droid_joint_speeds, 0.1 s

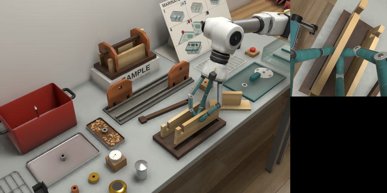R joints 83 58 -72 123 -83 77 -102, 407 -67 99, 6 42 -91, 97 -23 -4, 6, tips 0 -15 199, 5 5 198, -3 5 199. Torso joints 317. Base. Camera 64 688 865, 46 -62 -63, -82 -58 -3

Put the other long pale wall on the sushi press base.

[0.00, 0.00, 0.00, 0.00, 0.00, 0.00, 0.00, 0.95, 0.000, 0.000, 0.000, 0.000, 0.000, 0.000, 0.000, 0.000, 0.000, 0.000, 0.000, 0.000, 0.00]
